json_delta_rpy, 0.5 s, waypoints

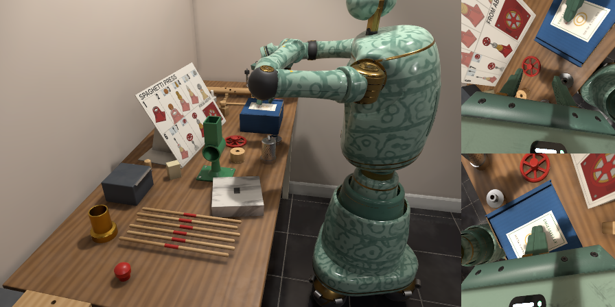R 517 -8 108, 3 47 -88, 100 -6 0, 0. L 454 133 192, 49 -3 -87, -79 -43 -43, 60. Base. Camera 48 1299 659, 37 -78 -50, -91 -41 -3

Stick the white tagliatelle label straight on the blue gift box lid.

{"right": {"position": {"x": -13.5, "y": -1.9, "z": -9.7}, "rotation": {"roll": 0.0, "pitch": 0.1, "yaw": 0.0}, "grip": 0.01}, "left": {"position": {"x": -0.9, "y": 0.0, "z": 0.6}, "rotation": {"roll": -0.1, "pitch": 0.1, "yaw": 0.0}}, "base": {"forward": -0.1, "left": 0.1, "turn_left": 0.0}}
